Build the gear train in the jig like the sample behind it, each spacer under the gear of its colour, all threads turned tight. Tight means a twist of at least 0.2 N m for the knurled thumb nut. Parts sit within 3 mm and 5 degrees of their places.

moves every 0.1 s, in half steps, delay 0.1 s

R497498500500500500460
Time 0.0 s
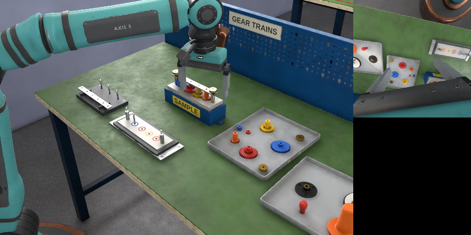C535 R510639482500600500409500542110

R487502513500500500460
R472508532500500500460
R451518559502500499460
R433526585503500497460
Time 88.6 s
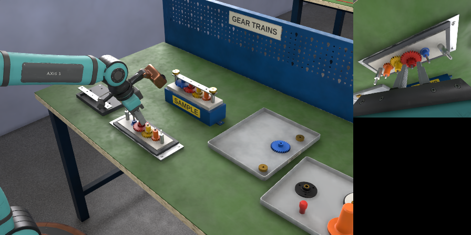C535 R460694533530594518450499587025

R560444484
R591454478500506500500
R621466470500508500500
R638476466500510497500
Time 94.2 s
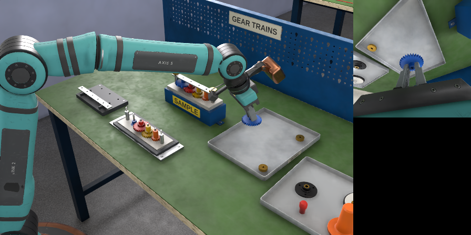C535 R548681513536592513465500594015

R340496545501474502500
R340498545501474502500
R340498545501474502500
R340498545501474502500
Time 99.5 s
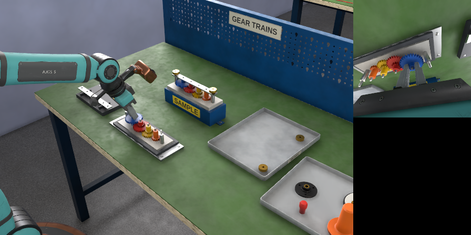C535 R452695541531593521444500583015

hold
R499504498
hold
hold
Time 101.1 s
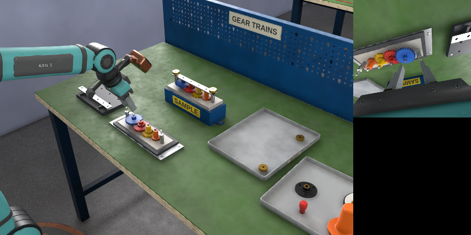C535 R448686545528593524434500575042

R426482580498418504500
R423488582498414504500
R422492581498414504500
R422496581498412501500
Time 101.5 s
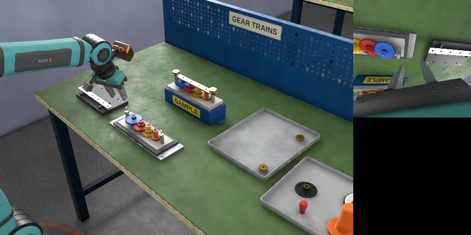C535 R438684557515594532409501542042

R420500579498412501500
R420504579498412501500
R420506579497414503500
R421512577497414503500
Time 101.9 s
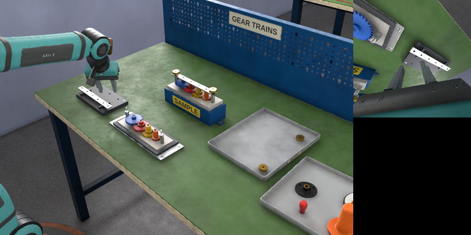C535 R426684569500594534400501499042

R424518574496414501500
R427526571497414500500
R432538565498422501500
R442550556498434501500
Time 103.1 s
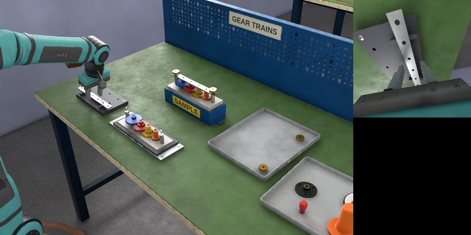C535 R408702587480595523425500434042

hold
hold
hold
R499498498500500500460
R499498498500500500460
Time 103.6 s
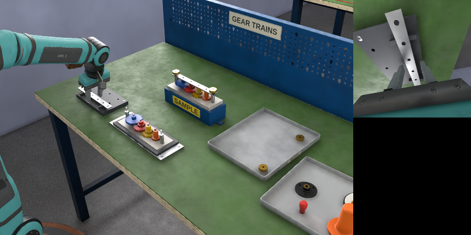C535 R408702587480595523425500434042

R499498498500500500460
hold
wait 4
R500474497
R503452495
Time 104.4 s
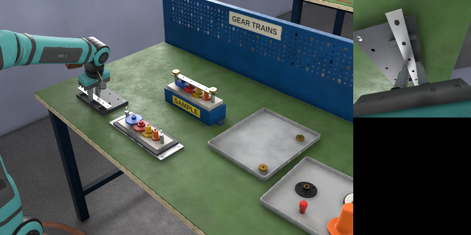C535 R408702587480595523425500434021

R514428483
R527418470
R549422446
R568430425
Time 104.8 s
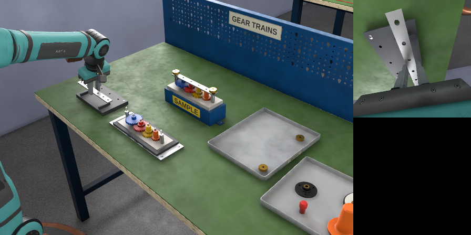C535 R410693585480595523425500434021

R584448407
R595466395
R600480388
R604490384
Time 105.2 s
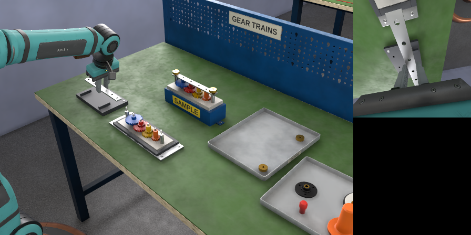C535 R422685572479595524425500434021

R606496383
R604498382
R604500382
R603502383
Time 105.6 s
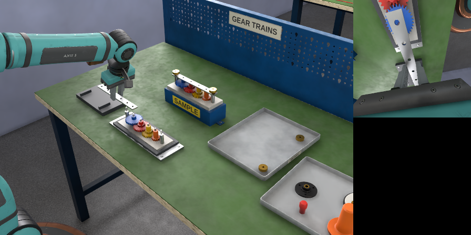C535 R438685555479595524425500434021

R603504386
R598506392
R585508405
R568512422
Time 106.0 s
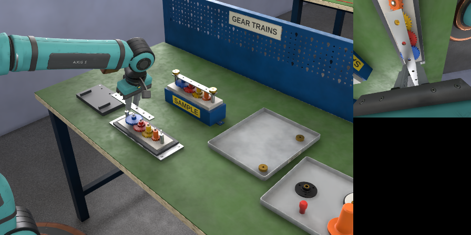C535 R453685538479595524425500434021

R545516447
R524520470
R511518485
R503512495
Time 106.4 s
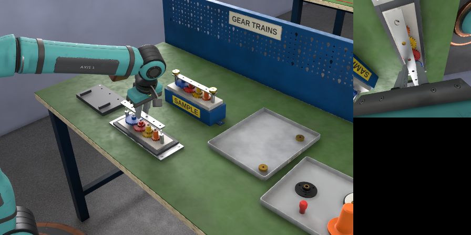C535 R460688530480595524425500434021

R500506497
hold
hold
hold
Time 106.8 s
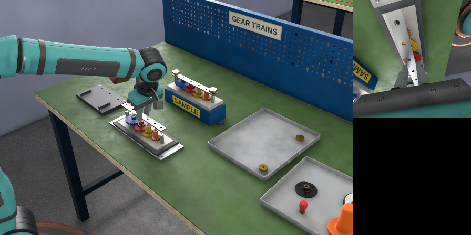C535 R461689530480595523425500434021

hold
R497498500
R497500500
R497504500
R497506500
R499510498
R499510498
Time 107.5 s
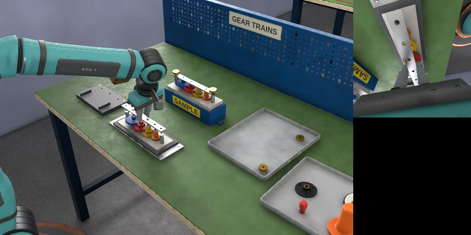C535 R461690530480595523425500434021

R499512498
R497512500
R497512500
R497510500
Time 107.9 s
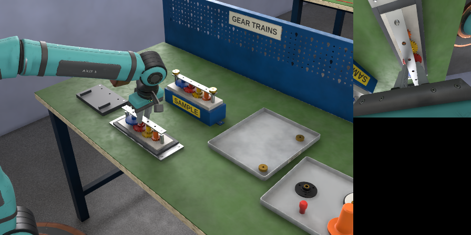C535 R461693530480595523425500434021

R499510498
R499510498
R499510498
hold
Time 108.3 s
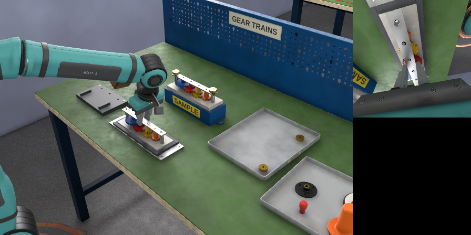C535 R461694530480595523425500434021

hold
hold
R499498498
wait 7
R497498500500500500510
R497498500500500500509
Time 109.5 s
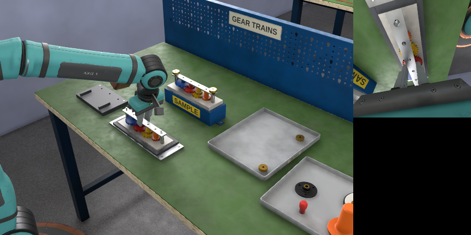C535 R461695530480595523425500434021

hold
hold
R499492498
R499476498
R505460496
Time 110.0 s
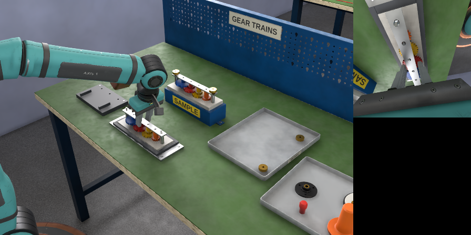C535 R461695530479595523425500434030

R518448487499506498500
R539446478499516498510
R570452462497534497500
R594460450495554497500
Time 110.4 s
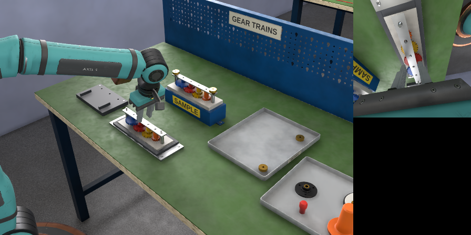C535 R463689529480595523423500436039

R608474442492570496500
R611482439491580495500
R611490439489584496500
R609494440489586496500
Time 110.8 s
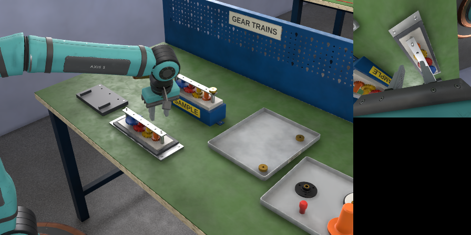C535 R478684522489596525408499462040

R609498440487588497500
R608498439487588497500
R608500439487588500500
R606498437487588500500
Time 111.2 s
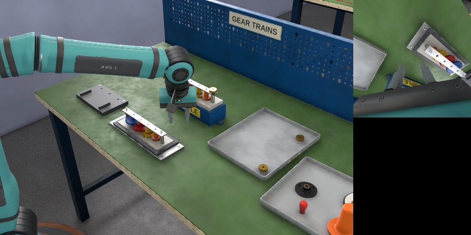C535 R494684513500598522400499506040

R606500437488588502500
R606498437490586503500
R605498438490586503500
R605498438491586505500
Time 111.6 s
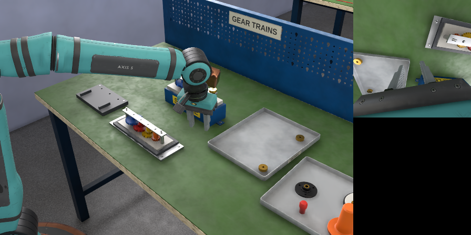C535 R510684504507599514413499549040

R604500437490588506500
R602500438491588508500
R602502438494588508500
R601506440495586509500
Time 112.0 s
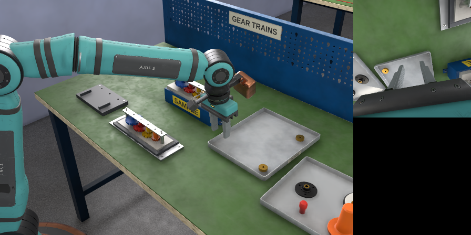C535 R526684495507600506443499582040

R601512440495586509500
R599520441498584510500
R596532443496578508500
R589544447498566507500
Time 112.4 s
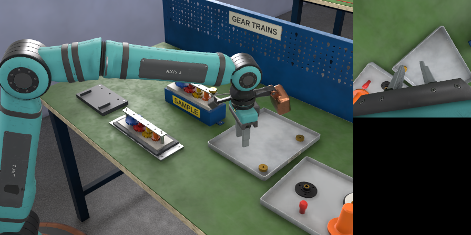C535 R542686486504600501484499599040

R572560458499548506500
R549570472500530503500
R527576483
R511574491
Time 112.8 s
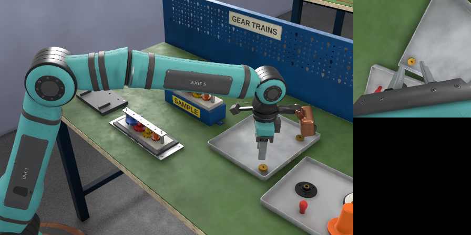C535 R554694479500600500514500599040

R502562496
R499548498
R497530500
R497516500
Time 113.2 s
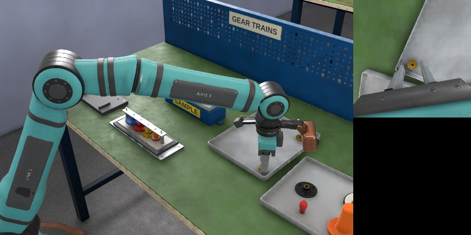C535 R555704478500600500517500599040

hold
hold
hold
hold
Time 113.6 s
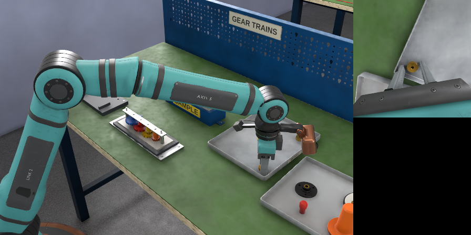C535 R555707478500600500516500599040

hold
hold
R497496500
hold
hold
R497496500500500500460
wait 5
R497472500
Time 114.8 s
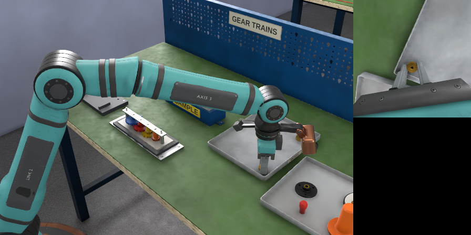C535 R555707478500600500516500599027

R496444501500498500500
R485412504500488497500
R472396510500476497500
R451396520499456490500
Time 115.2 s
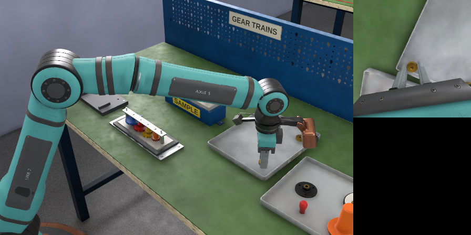C535 R555699479500600500514500599027

R433406529500440484500
R417428538499428474500
R405446543499424467500
R399464548498422463500
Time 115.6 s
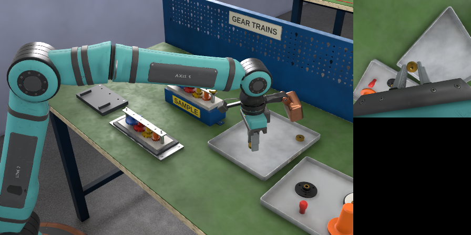C535 R545686483508600501484500599027

R393476550496420464500
R386486551493418470500
R382492552489418478500
R376496551484416490500
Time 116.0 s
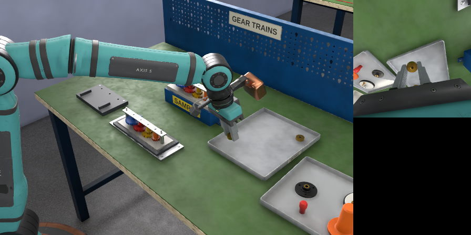C535 R530683490525597506446509584027

R373498551481416503500
R373498551479418515500
R372500549479420525500
R372498547479420531500
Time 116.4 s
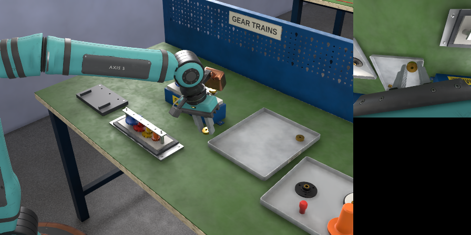C535 R511683498522597506416516552027

R372500547481420534500
R372500547483422530500
R374502548488428523500
R384504545493442516500
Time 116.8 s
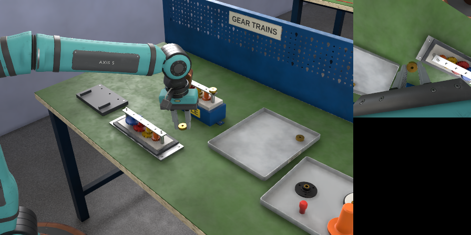C535 R493683505506600502401506513027

R401508538496460511500
R431512526
R457518515
R480516507
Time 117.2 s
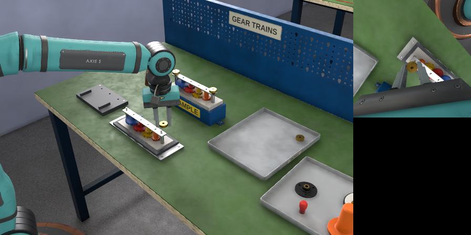C535 R479685511500600500400500491027

R490512503
R496506501
R497502500
hold
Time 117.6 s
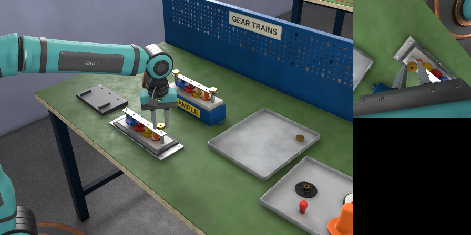C535 R477687511500600500400500491027

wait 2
R497498500
R497500500
R497502500
R497506500
R499508498
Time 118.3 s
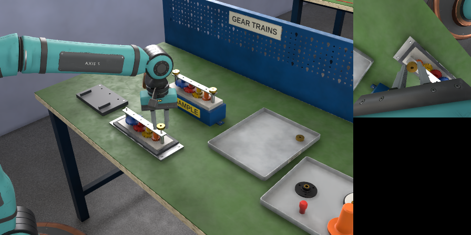C535 R477688512500600500400500491027

R499510498
R499510498
R497512500
hold
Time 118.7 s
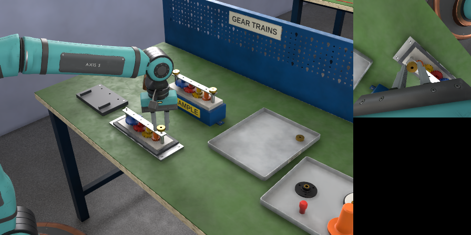C535 R477690511500600500400500491027

R496506498
hold
hold
hold
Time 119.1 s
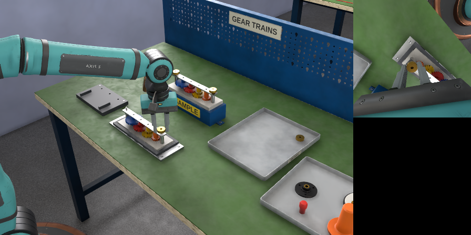C535 R477691511500600500400500491027

R497498500500546500500
R499498498500592500500
R499500498500634500500
R499500498500652500500
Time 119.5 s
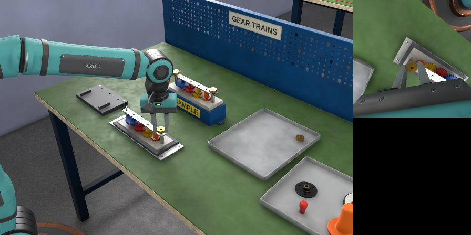C535 R477691511500600500401500515027

R499500498500658500500
R499500498500662500500
R499500498500662500500
R499500498500662500500
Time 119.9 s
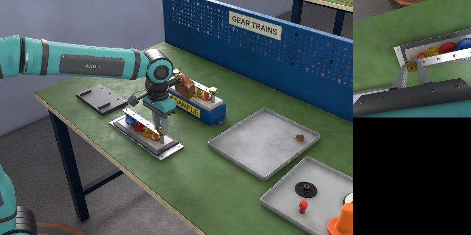C535 R477691511500600500443500582027

R499500498500662500500
R499498498500662500500
R499498498500662500500
R497500500500662500500
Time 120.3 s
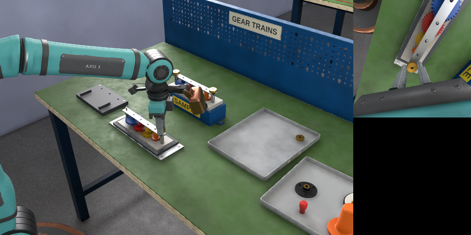C535 R477691511500600500523500597027

R497500500500662500500
R497500500500662500500
R497500500500662500500
R497498500500662500500
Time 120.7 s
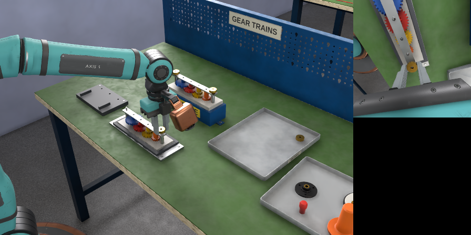C535 R477691511500600500588500548027

R497498500500662500500
R497500500500662500500
R497498500500662500500
R497498500500654500500
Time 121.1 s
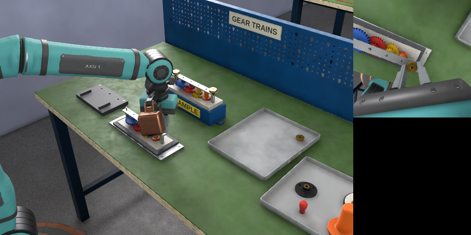C535 R477691511500600500595500467027

R497498500500616500500
R497498500500570500500
hold
hold
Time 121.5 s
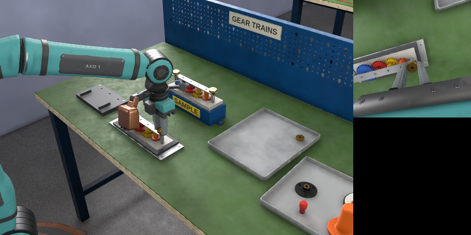C535 R477691511500600500560500420027

hold
hold
R499498498500454500510
R499498498500408500508
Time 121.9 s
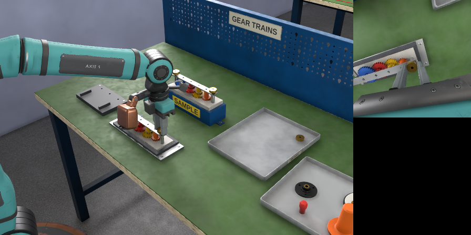C535 R477691511500600500559500419027

R499498498500366500500
R497498500500348500500
R497498500500340500500
R497498500500338500500
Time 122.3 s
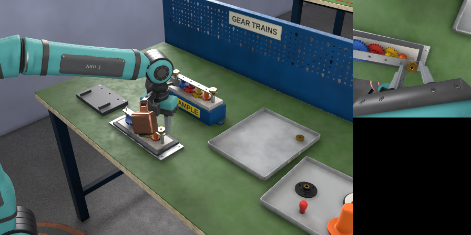C535 R477691511500600500595500469036

R497498500502338499500
R497496500502338499500
R497496500502338499500
R499496498502338499500
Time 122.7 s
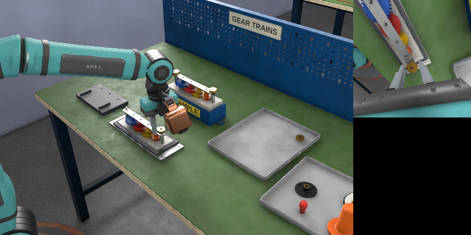C535 R477691511500600500586500550035

R499498498502338499500
R499498498502338499500
R497498500500338497500
R497496500499338498500
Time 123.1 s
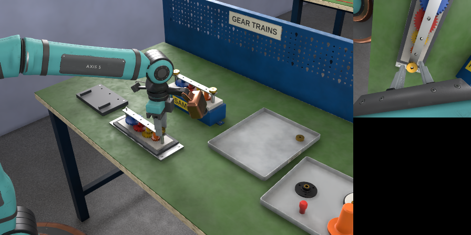C535 R477691511500600500520500598035

R496496498500338500500
R499496498500338500500
R499498498500338500500
R499498498502338499500
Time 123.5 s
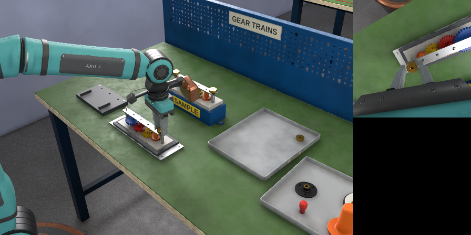C535 R477691511500600500441500581035

R497498500500338500500
R497498500501338502500
R497498500500338500500
R499498498500338500500
